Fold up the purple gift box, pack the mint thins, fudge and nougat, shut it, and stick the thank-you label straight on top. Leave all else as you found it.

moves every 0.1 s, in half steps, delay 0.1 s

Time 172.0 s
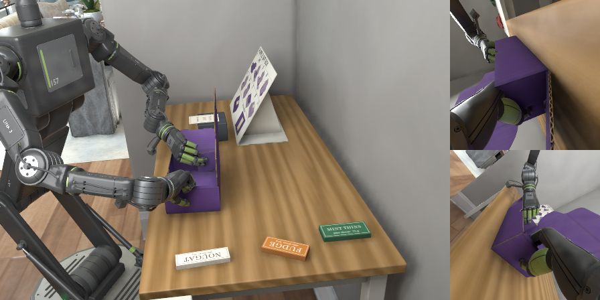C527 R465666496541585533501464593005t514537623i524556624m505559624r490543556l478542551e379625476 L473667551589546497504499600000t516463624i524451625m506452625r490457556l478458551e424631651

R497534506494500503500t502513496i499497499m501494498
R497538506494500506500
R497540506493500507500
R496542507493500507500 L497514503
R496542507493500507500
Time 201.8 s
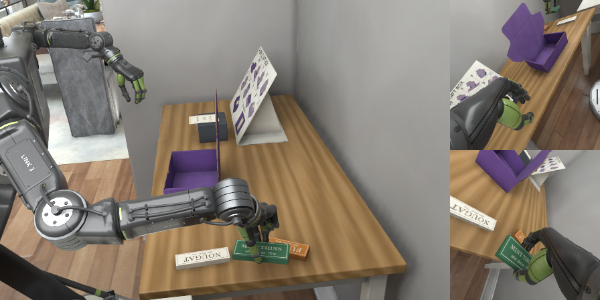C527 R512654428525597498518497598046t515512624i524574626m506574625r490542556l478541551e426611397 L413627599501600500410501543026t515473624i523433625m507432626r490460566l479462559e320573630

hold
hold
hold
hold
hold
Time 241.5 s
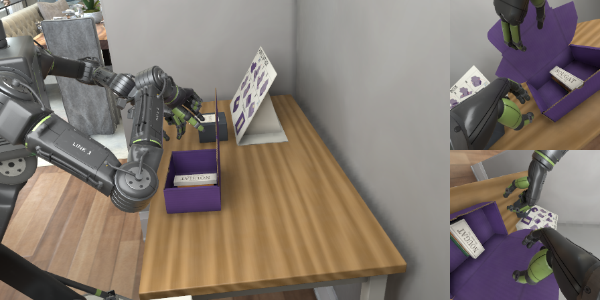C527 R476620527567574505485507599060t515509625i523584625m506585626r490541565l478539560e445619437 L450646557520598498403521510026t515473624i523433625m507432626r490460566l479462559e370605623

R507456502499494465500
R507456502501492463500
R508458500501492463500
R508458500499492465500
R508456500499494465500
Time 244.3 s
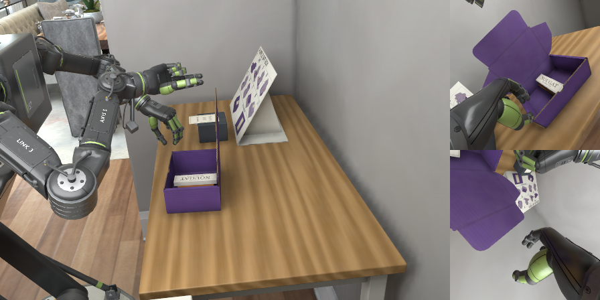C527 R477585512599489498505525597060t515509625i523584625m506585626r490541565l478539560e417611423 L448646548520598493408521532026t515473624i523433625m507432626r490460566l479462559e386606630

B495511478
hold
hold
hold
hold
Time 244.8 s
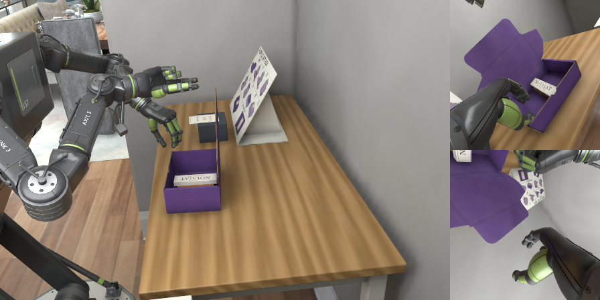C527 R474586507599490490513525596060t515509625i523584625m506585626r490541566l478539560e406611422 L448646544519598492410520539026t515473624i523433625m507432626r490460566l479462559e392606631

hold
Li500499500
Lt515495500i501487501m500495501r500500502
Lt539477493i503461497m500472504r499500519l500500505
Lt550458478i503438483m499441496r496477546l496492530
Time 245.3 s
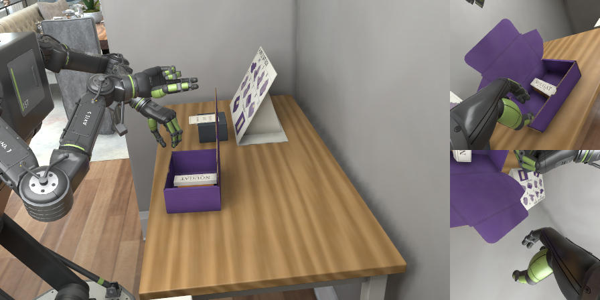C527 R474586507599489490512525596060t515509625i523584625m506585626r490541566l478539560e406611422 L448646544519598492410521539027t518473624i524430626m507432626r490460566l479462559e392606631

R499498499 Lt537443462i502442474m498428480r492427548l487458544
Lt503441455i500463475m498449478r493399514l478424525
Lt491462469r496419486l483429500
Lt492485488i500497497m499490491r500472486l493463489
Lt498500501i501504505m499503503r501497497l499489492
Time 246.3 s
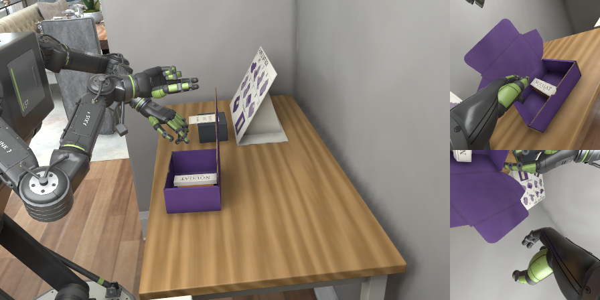C527 R474586507599490490512525596060t515509625i523584625m506585626r490541566l478539560e406611422 L448646544519598492410521539000t548412592i529379616m505446608r488439612l462430604e392606631

Lt493503501i500505502l506505473
Lt499503501m500500493r500499493l499500490
Ri500501500 Lt500502500m500499495r500499497l499499497
Rt516507501i501510499m500504500r500500501 Ll500500498
Rt543531493i501523496m500516501r500498515l501499504 Ll501500499
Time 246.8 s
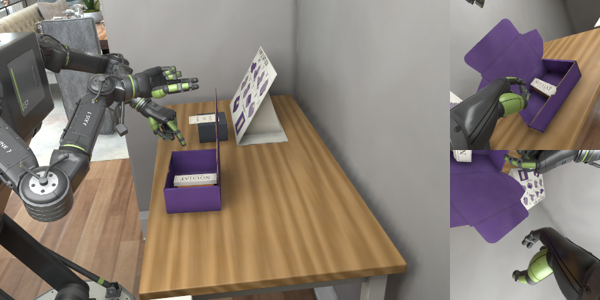C527 R474586507599490490512525596060t515509625i523584625m506585626r490541566l478539560e406611422 L448646544519598492410521539000t533421595i529390621m505460565r490463560l477463556e392606631

Rt554555477i502544484m499541497r497523547l497508529 Ll501500499
Rt537571460i502547475m498556483r492574549l487543544
Rt501568454i502530481m498545480r493604514l478573527
Rt484546468i501513489m499523485l483571500
Rt489519486i500505495m500510491r500528486l493538489
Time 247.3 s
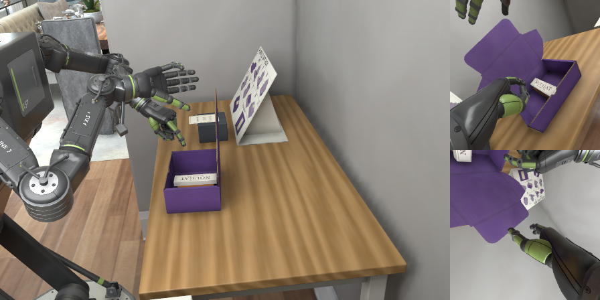C527 R474586507599490490512525596042t573582589i526637604m505641613r483606621l465576605e406611422 L448646544519598492410521539000t533422594i529390621m505460564r490462559l478463554e392606631

Rt495503499i501499501m500497502r501502498l499513492
Rt495491512i502490509m500450520r501477514l500496503
Rt487485517i503479517m500402500r504426510l508458512
Rt478480516i502480514m501403458r507403472l518425490
Rt478485509i501481511m502442442r506427441l518432460
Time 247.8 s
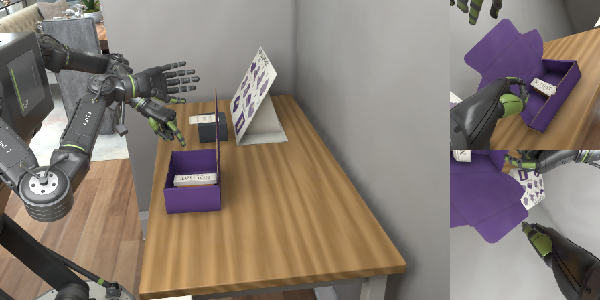C527 R474586507599490490512525596004t554594586i528631610m504597626r484610619l460604600e406611422 L448646544519598492410521539000t533422594i529390621m505460564r490462559l478463554e392606631

Rt486491503l516467451
Rt494498500i499492503l506495473
Rt499498501m500500493l500500492
R503498500t500498501m500501495r500500498l500501498 L499502499
R531502501t500498500r500501499l500500498 L499524501
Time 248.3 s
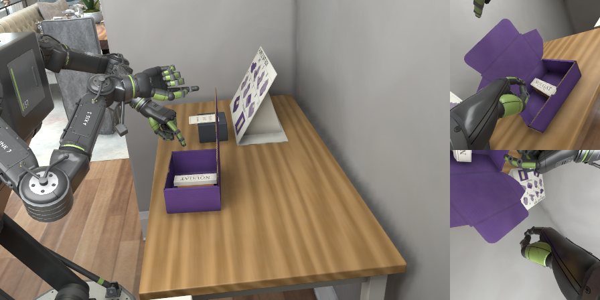C527 R474586507599489490512525596000t533580594i529610621m506539568r490537560l478537558e406611422 L448646544519598492410521539000t533422594i529390621m505460564r490462559l478463554e392606631

R562506501500502500500t500499500l500500498 L500548506
R572516503 L501560504500502500500
R561526503500502500500l500500499 L500562503
R534528501 L497562500499500499500
R507526499 L497560500
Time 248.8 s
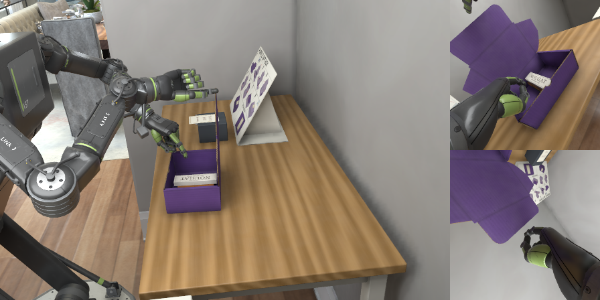C527 R488589507599490488514525596000t533578594i528609621m506540564r490538559l478537555e409611426 L449659545519598492411520540000t533422594i529390621m505460564r490462559l478463554e389611631

R490520498 L496538499
R484516498 Lt500503503
R482520498i502501500 L499516499t500504505
R479524498
R472524497499500501500i504503499 Lt501506508
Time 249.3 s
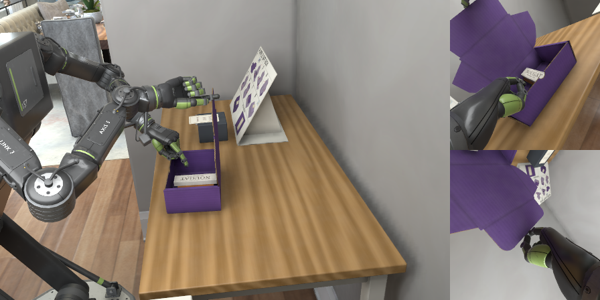C527 R487594507599489488514524596000t533578594i524607622m506540564r490538559l478537555e406615426 L448665545520597490411523540000t532416587i529390621m505460564r490462559l478463554e386614630

R466526497i507504499 Lt501509511
R460528496i509505499 Lt501510512
R459528498i511505498 Lt501511513
R462530498i512504498 Lt501509510
R465534498i512504498 Lt501510511
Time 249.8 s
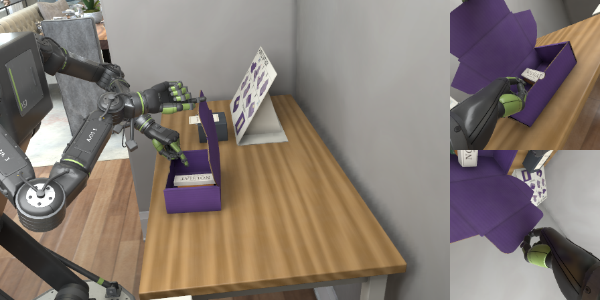C527 R477596507599488489514522597000t533578594i522607623m506540564r490538559l478537555e401619424 L449665545521597490411523540000t532417589i529390621m505460564r490462559l478463554e387614630

R469538497i513506498 Lt501511511
R475542497i514506497 Lt501511512
R480548497i515505497 Lt501512512
R483548497i514505497 Lt501513513
R484544498i509504497 Lt502514513
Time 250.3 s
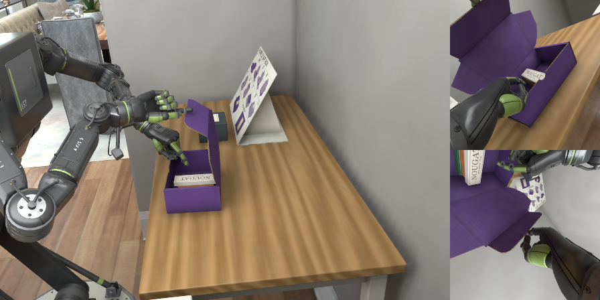C527 R467603507599489489513522597000t533578594i530610622m506540564r490538559l478537555e395624422 L449665544521597490411523539000t532419590i529390621m505460564r490462559l478463554e387614630

R487544498i507503498 Lt501514513
R492544497i503503498
R496542499i501501499 Lt501513513
R504540499i500501499 Lt501513513
R513534499i500500499 Lt501513513
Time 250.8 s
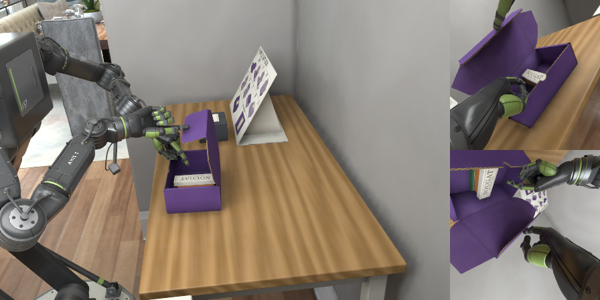C527 R464614507599489489514524596000t533578594i535613620m506540564r490538559l478537555e388629422 L449664544521597490411523539000t533421592i529390621m505460564r490462559l478463554e387614630

Ri502500500
R507508499i502501500 Lt501514513
Ri501501500
R501504499i501499500
R493504498i500499500 Lt500514513
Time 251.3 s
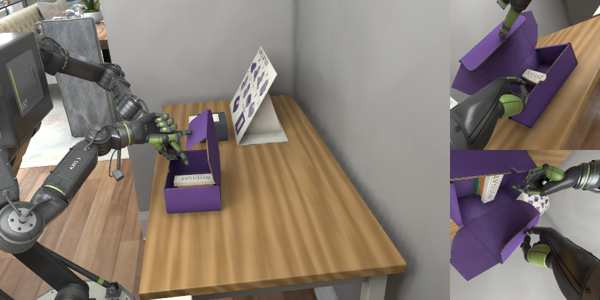C527 R466618507599489488514524596000t533578594i532612621m506540564r490538559l478537555e386631423 L449664544521597489411523539000t533421593i529390621m505460564r490462559l478463554e387614630

R456504495501502504500
R425506489504504507500i500500501 Lt500514513
R441508482514508514500
R478510474522512520500i499499500
R502514470525514523500i498499500 Lt500513513
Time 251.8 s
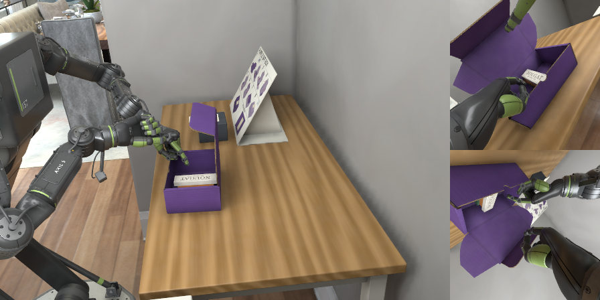C527 R455619505599495485515520597000t533578594i531611621m506540564r490538559l478537555e379633421 L449664544520597489411523539000t533422593i529390621m505460564r490462559l478463554e387614630

R509516469526514525500
R510514470526512525500 Lt500513512
R509514469525512526500
R509514469525514526500
R509514469526514525500 Lt500512511
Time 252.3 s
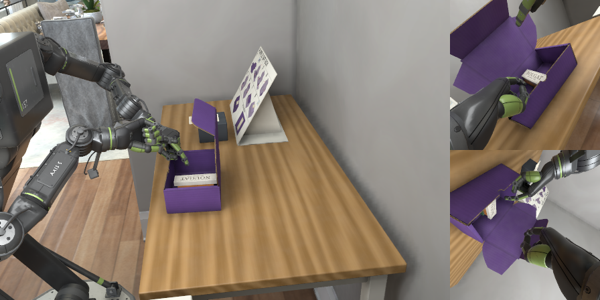C527 R456624496595522476524501597000t533578594i529610621m506540564r490538559l478537555e376634419 L449664544520597489411523540000t532422594i529390621m505460564r490462559l478463554e387614630

R510514470526514525500
R510514470526512525500 Lt501512511
R510516468526512525500 Lt501511511
R510516468526514525500
R510514468526514525500 Lt500511510
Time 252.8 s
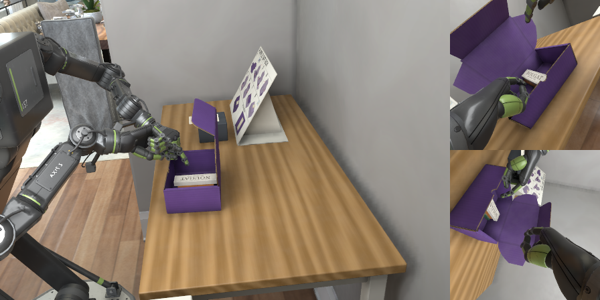C527 R458630488583549475537484592000t533578594i529610621m506540564r490538559l478537555e374632416 L449664544520597489411523540000t533422594i529390621m505460564r490462559l478463554e387614630

R510514468526512525500e498484480
R510514468525512523500e499482479
R512516466524514524500e497484483 Lt500510510
R513516468526514525500e495486486
R513516468526512525500e493486484
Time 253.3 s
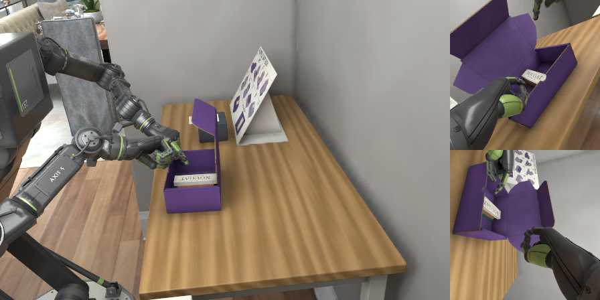C527 R460635479566572481553474581000t533578594i529610621m506540564r490538559l478537555e373629412 L449664544520597489411523540000t532422593i529390621m505460564r490462559l478463554e387614630

R510516468526512525500 Lt501510510
R512516466526512525500 Lt501510509
R512516466525514526500
R512516466525514526500 Lt501509509
R511518465525512523500
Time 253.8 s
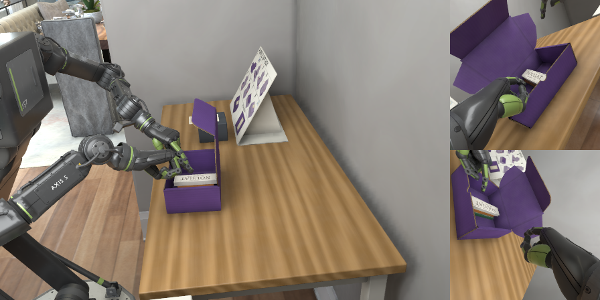C527 R463640471546589494568469567000t533578594i529610621m506540564r490538559l478537555e372625408 L449664544520597490411523540000t533421592i529390621m505460564r490462559l478463554e387614630

R513518465525512523500
R527518468525510523500 Lt500509509
R547516471524506522500
R575510483514496514500
R595504497506486506500
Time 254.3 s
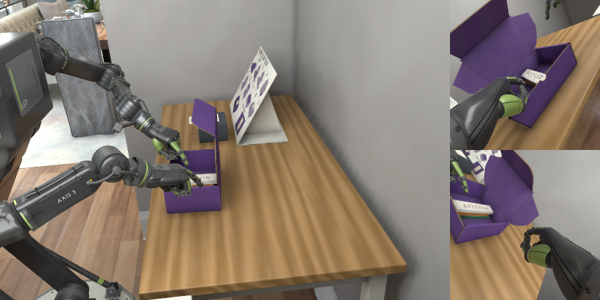C527 R468645463526596513580472553000t533578594i529610621m506540564r490538559l478537555e374622406 L449664544520597490411523540000t532421591i529390621m505460564r490462559l478463554e387614630

R587502513504476499500 Lt501509509
R563502525504468493500
R538504530506466492500 Lt501508509
R519504531507466490500
R511504526509470492500
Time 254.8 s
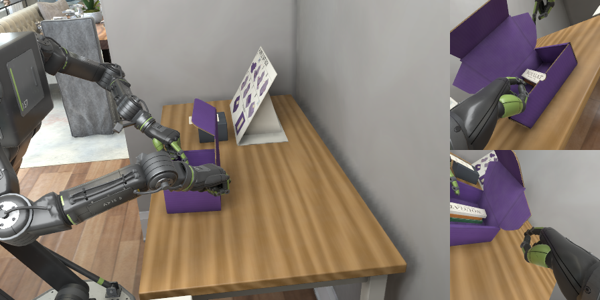C527 R487646466521595523566468568000t533578594i529610621m506540564r490538559l478537555e392621416 L449664544520597490411523540000t532421591i529390621m505460564r490462559l478463554e387614630

R508502520506476494500
R504502513
R501500504500496497500
hold
R499498499500500500500 Lt500509510
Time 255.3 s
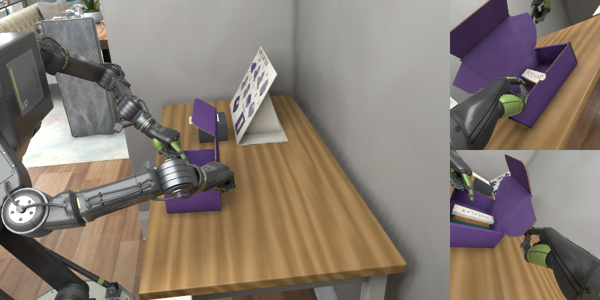C527 R489647471521593531552463577000t533578594i529610621m506540564r490538559l478537555e397621421 L449664544520597490411523540000t532420590i529390621m505460564r490462559l478463554e387614630

R494498500
R480498500
R466498499
R465498498
R466500499
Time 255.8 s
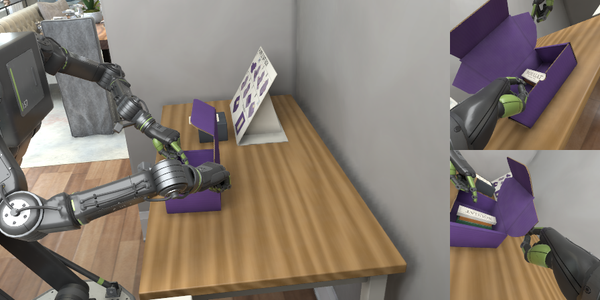C527 R486647471521593531552463577000t533578594i529610621m506540564r490538559l478537555e394622419 L449664544520597490411523540000t532420590i529390621m505460564r490462559l478463554e387614630

R466502502
R462502506
R463502513i501500500
R466500519
R471500525
